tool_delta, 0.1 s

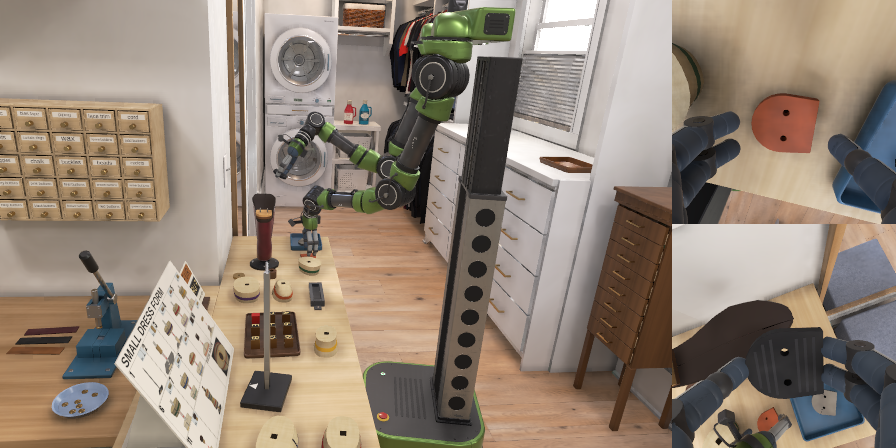R -197 454 1859, -51 86 1, 15 8 99, 52, tips 0 -35 145, 12 34 146, -12 34 146. L -74 728 1752, 0 100 -1, -31 1 95, 67, tips 0 43 145, 12 -42 146, -12 -41 146. Base. Camera 770, 2 33 94, 100 -5 0

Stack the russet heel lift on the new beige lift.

R500500499500500500485t500541485i500465487m500464486 L499500501500500500501t500500500i500499500m500500500 B500500500
